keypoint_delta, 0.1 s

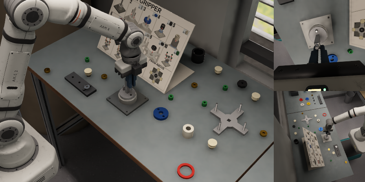R -25 961 991, -1 100 0, 80 1 60, 6. Base. Camera 1068, 0 71 70, 100 0 0

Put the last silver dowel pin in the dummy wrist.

R498523502505500504495500496
